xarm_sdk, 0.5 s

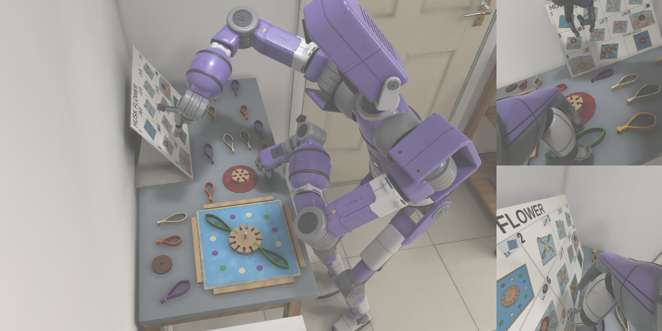R 501 -409 152, 28 -15 -95, -44 -90 2, 21, tips 15 22 124, 15 72 126, 6 44 74, -10 40 66. L 268 -223 40, -7 -28 -96, -97 22 0, 22, tips 15 -21 125, 15 -72 125, 6 -44 74, -10 -40 66. Base. Camera 742 635 1106, -29 -61 -74, -90 43 -1
right.set_servo_cartesian([501.2, -408.9, 151.9, 179.1, -18.4, -25.5])
right.set_gripper_position(183)
right.move_thumb(14.9, 22.2, 124.2)
right.move_index(15.0, 72.0, 125.7)
right.move_middle(6.2, 43.6, 74.0)
right.move_ring(-9.8, 40.4, 65.7)
left.set_servo_cartesian([268.2, -222.8, 40.0, 179.9, -16.6, -102.9])
left.set_gripper_position(198)
left.move_thumb(15.3, -20.6, 124.8)
left.move_index(15.4, -72.3, 125.3)
left.move_middle(6.4, -43.7, 73.9)
left.move_ring(-9.9, -40.2, 66.0)
base.move(0.0, 0.0, 0.0)

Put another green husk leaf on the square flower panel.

right.set_servo_cartesian([501.1, -408.9, 151.9, 179.1, -18.4, -25.5])
right.set_gripper_position(178)
right.move_thumb(15.0, 22.3, 124.2)
right.move_index(14.8, 72.3, 125.7)
right.move_middle(6.0, 43.1, 74.5)
left.set_servo_cartesian([268.3, -222.5, 15.1, 180.0, -16.5, -102.9])
left.set_gripper_position(99)
left.move_thumb(15.3, -27.3, 124.3)
left.move_index(15.4, -66.4, 124.5)
left.move_middle(6.3, -43.5, 73.7)
left.move_ring(-9.9, -40.3, 65.6)
